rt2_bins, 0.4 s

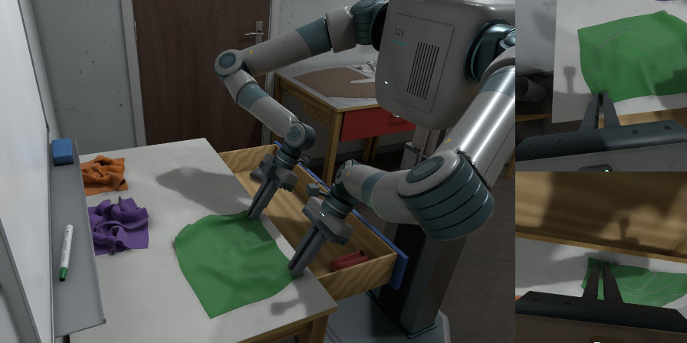R 481 -121 798, 50 0 -86, 1 100 0, 10. L 482 120 798, 50 -1 -86, -1 -100 0, 11. Base. Camera 911 714 1469, -40 -77 -49, -90 44 5

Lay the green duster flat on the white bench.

0 129 119 128 128 127 127 179 128 134 129 130 127 130 210 128 128 128
